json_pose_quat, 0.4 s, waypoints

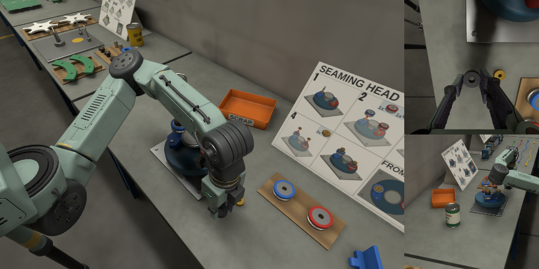R 513 -235 59, 0 1 -100, 100 -6 0, 34. Base. Camera 300 -393 596, 49 50 -72, 70 -71 -2
{"arm": {"position": [0.513, -0.235, 0.059], "rotation": [0.002, -0.728, -0.685, -0.002], "gripper": 0.034}, "base": [0.000, 0.000, 0.000]}

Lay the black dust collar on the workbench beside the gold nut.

{"arm": {"position": [0.508, -0.241, 0.021], "rotation": [-0.002, -0.727, -0.687, 0.003], "gripper": 0.023}}
